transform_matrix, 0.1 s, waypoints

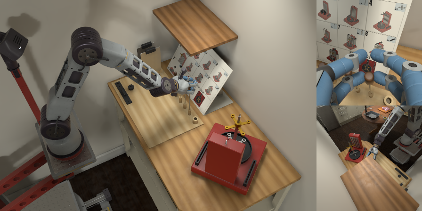R 936 -57 238, 78 27 -57, 33 -94 0, 4, tips 18 -10 147, 18 10 147, -18 12 144, -18 -13 144. Base. Camera 336 -1010 1421, 26 59 -77, 89 -45 -5
matrix: 0.536 0.330 0.777 0.936 0.191 -0.944 0.270 -0.057 0.822 0.003 -0.569 0.238; gripper: 0.004; thumb: 0.018 -0.010 0.147; index: 0.018 0.010 0.147; middle: -0.018 0.012 0.144; ring: -0.018 -0.013 0.144
base: 0.000 0.000 0.000

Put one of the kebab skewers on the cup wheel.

matrix: 0.539 0.339 0.772 0.937 0.191 -0.941 0.280 -0.061 0.821 -0.004 -0.571 0.275; index: 0.018 0.009 0.147; middle: -0.018 -0.004 0.137; ring: -0.018 0.003 0.137
